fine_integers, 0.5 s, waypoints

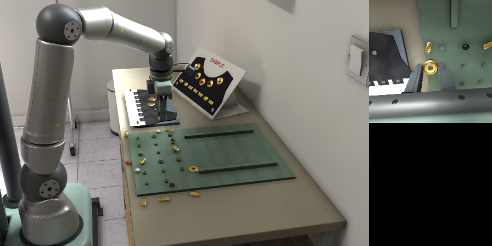R 382 263 73, 0 -1 -100, 0 -100 1, 26. Camera 213 -959 671, 17 87 -45, 98 -19 0
38170,26269,7314,31338,-34,-34,2633

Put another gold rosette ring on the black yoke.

37992,39520,6594,31388,-22,7,43
